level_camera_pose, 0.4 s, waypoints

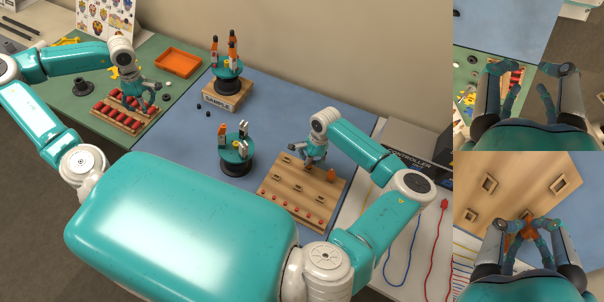R 278 870 559, -1 100 0, 54 0 84, 15, tips 0 -14 122, 14 0 122, 0 14 121, -15 0 121. L -304 708 683, 0 100 0, 48 0 -88, 44, tips 0 29 123, 29 0 123, 0 -29 123, -29 0 123. Base. Camera 932, -2 82 57, 100 2 0
R569718390499600500554500584015t500500500i500500500m500500500r500500500 L424677421500600500548500412044t500500500i500500500m500500500r500500500 B500500500

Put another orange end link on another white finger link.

R563698391499600500539500592000t500511494i483500491m500484491r517500491
